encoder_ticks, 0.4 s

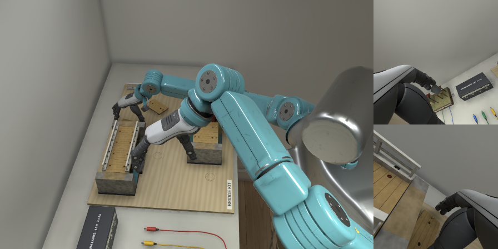R joints 41 58 -9 63 46 -64 12, 539 -638 898, 0 0 -100, 87 -48 0, 96, tips 15 -10 124, 21 104 125, 4 105 125. L joints 144 -1 -90 70 -82 93 -109, 469 -63 1292, 0 0 -100, -100 0 0, 96, tips 15 12 123, 21 -106 124, 4 -106 125. Torso joints 288. Base. Camera 526 483 1909, -13 -71 -69, -98 19 0
2515,2703,1941,2765,2567,1324,2185,96,15,-10,124,21,104,125,4,105,125,3684,2035,1023,2841,1118,3104,808,96,15,12,123,21,-106,124,4,-106,125,288,0,0,2048

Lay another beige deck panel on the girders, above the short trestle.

2508,2694,1940,2751,2563,1344,2181,96,15,-10,123,21,103,125,4,105,125,3684,2035,1023,2841,1118,3104,808,96,15,12,123,21,-106,124,4,-106,125,288,0,0,2048
